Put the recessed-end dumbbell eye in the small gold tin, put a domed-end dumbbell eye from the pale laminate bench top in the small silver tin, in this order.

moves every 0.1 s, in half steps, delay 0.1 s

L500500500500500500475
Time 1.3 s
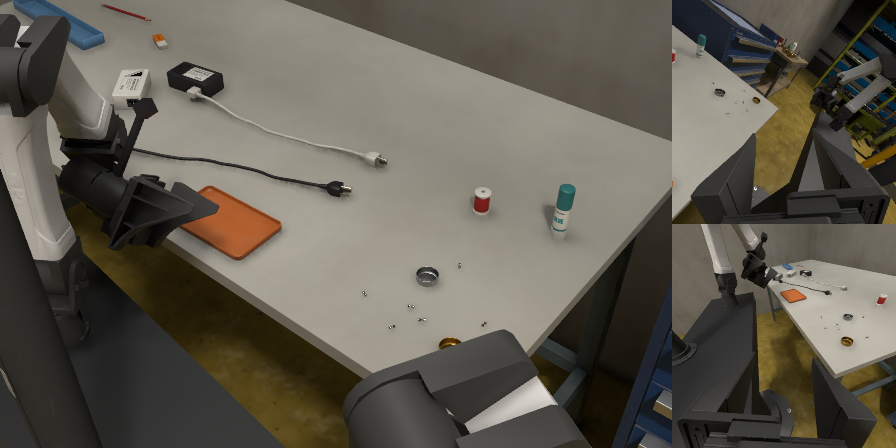C540 R521672368450534580586525544075 L455664450585521453475437426075

L508502498507506497500
L524506497518516491500
L544512496536532483500
L564516498557546473500
L579520498571554466500
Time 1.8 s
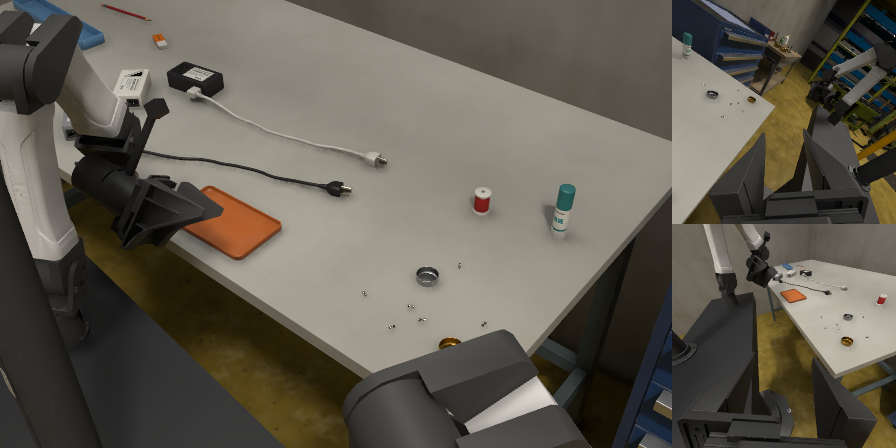C540 R521672368450534580586525544075 L458665448580522445465442426050

L587522496580560460500
L590524495581562458500
L589528497580564457500
L587532496581566458500
L585538495583568459500
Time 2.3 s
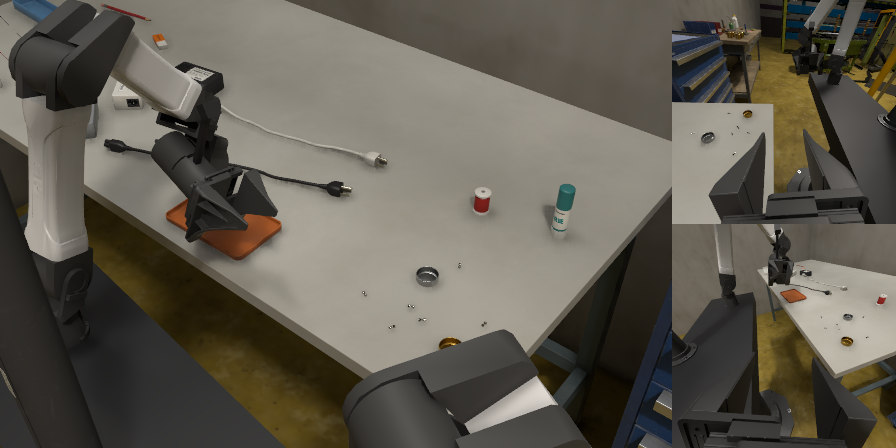C540 R521672368450534580586525544075 L475667447562534429428487431050

L584542494583568462500
L581548494583568462500
L579552498582570464500
L577556501584570465500
L575560503584570465500
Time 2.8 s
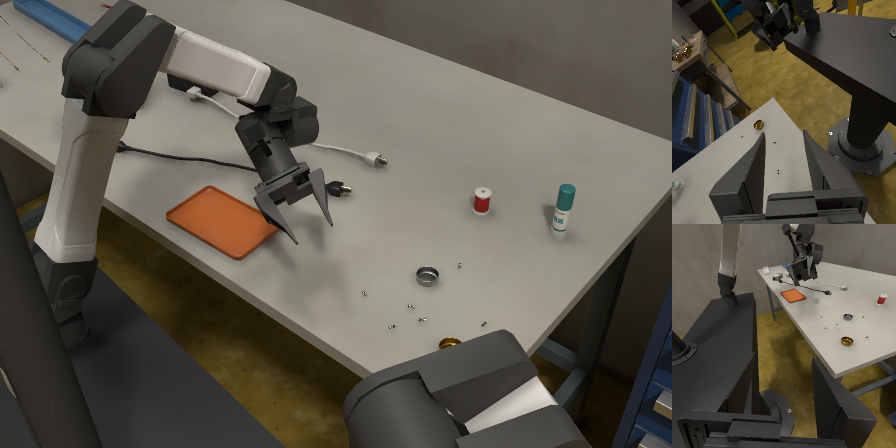C540 R521672368450534580586525544075 L492673445543555428410532471050

L574562504584570465500
L575566507584570465500
L574568511586572466500
L573570513587572464500
L574570516587572464500
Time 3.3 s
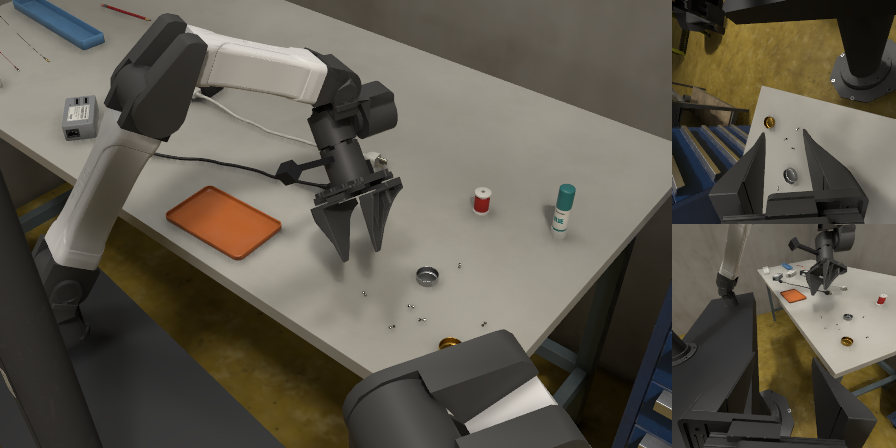C540 R521672368450534580586525544075 L508681443531577444420553528050

L575568517587572464500
L579568522588572463500
L584566525588572463500
L588564530589572461500
L591558533587570460500
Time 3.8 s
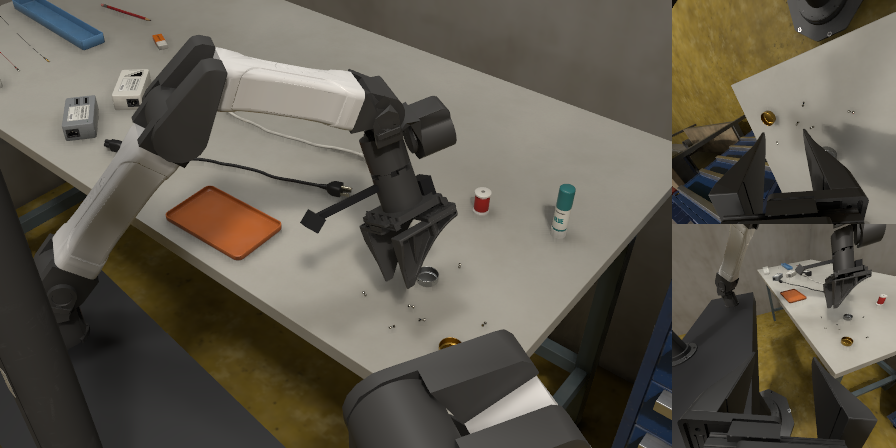C540 R521672368450534580586525544075 L521692441531590470455542579050

L589552533583566462500
L581544533574558465500
L571536531563548470500
L556524528547536476500
hold
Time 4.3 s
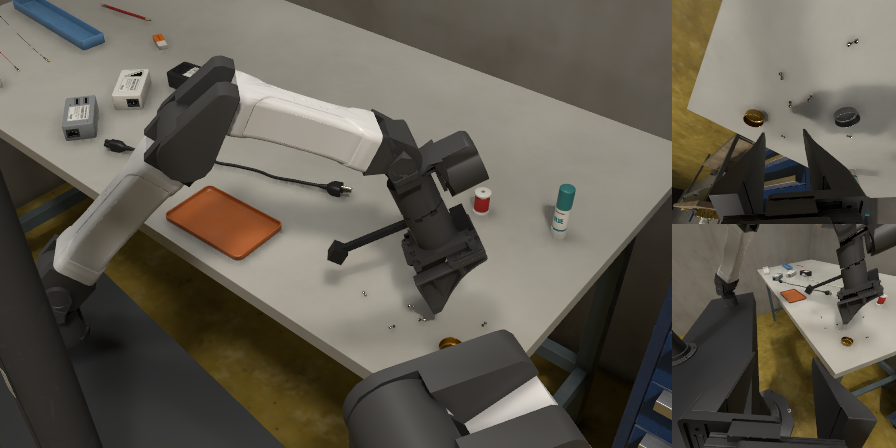C540 R521672368450534580586525544075 L533701443542590494493510599050

hold
hold
L507504507508504496471
L494504501505502496500
L481506499503500495500
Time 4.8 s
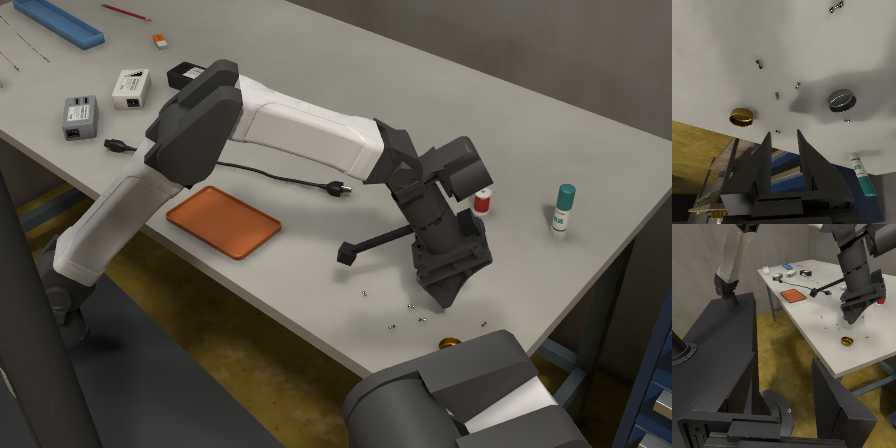C540 R521672368450534580586525544075 L537702445547588499500501600023

L471508497504500491500
L469512496505498486500
L478516497
L496512499
L512504503
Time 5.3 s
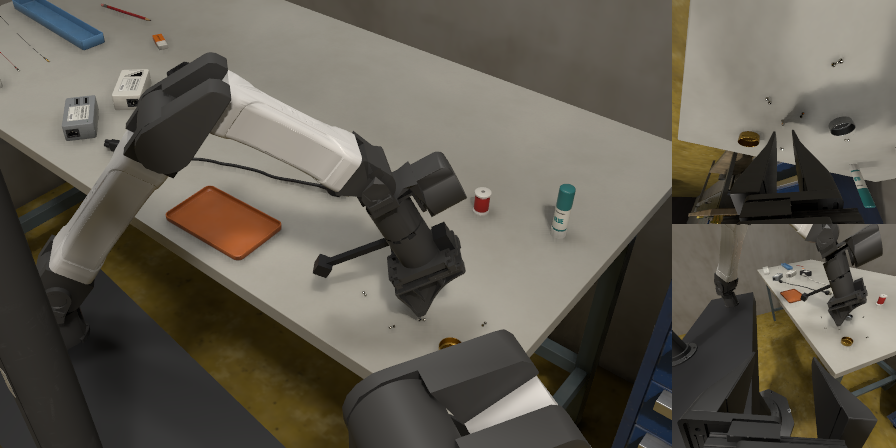C540 R521672368450534580586525544075 L528706443547588500500500600021

hold
hold
hold
L509500501
L510508499
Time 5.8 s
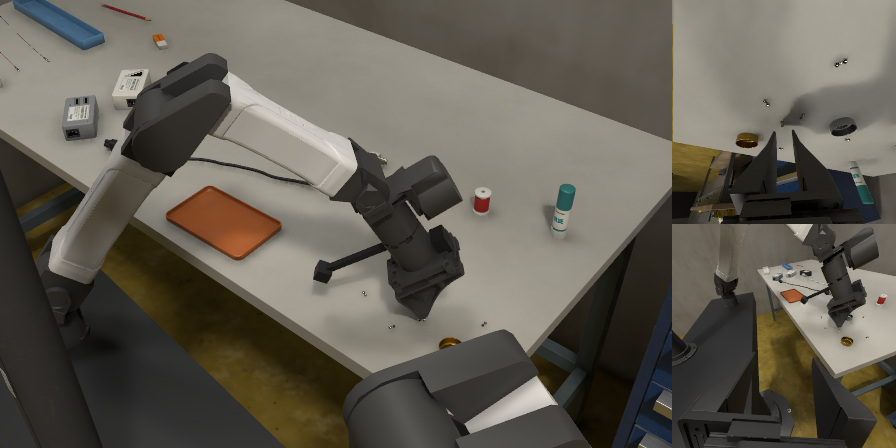C540 R521672368450534580586525544075 L529707443550586501500499600021

L510516499501500496500
L510524499
L507526500
L507520500
L508512498
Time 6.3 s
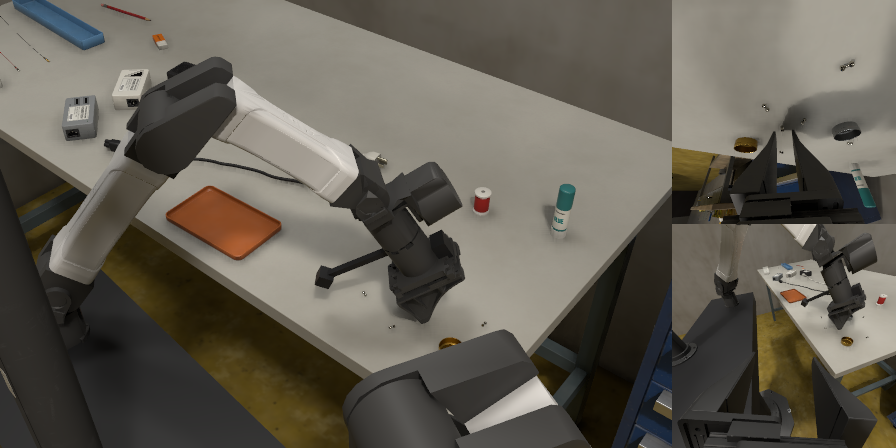C540 R521672368450534580586525544075 L530710443551586501500499600021

hold
hold
L504504501
L503504499501498498485
hold
